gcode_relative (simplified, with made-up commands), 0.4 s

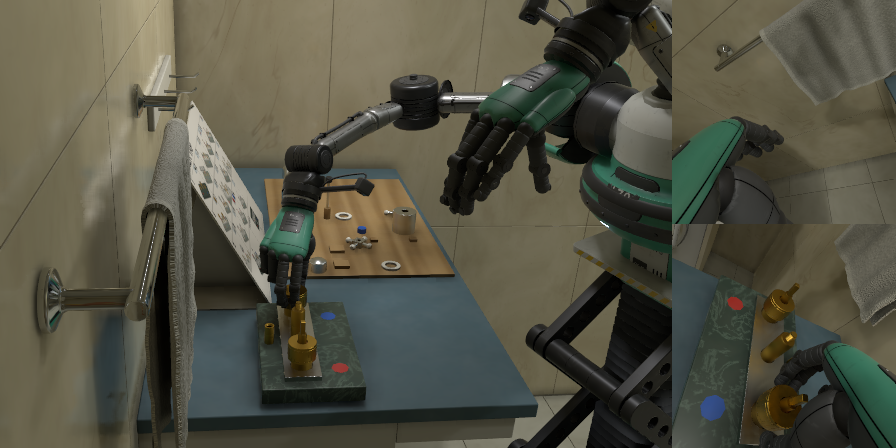R 594 -217 73, 0 -2 -100, 66 76 -2, 45, tips 15 16 124, 24 77 126, 6 76 125, -10 41 64, -22 39 59. L 560 206 402, 0 0 -100, -100 0 0, 96, tips 15 12 123, 21 -106 124, 4 -106 125, -13 -107 122, -28 -104 102. Base. Camera 1053 780 669, -43 -81 -39, -89 45 5

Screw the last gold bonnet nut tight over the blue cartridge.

T1 G91 G1 X1.2 Y-0.2 Z0.9 A0.1 B0.3 C40.0 S40.9
T1 M100 (thumb) -0.1 2.6 0.0
T1 M100 (index) 0.0 -3.8 0.0
T1 M100 (middle) 0.0 -3.0 0.0
T1 M100 (ring) 0.0 -0.1 1.2
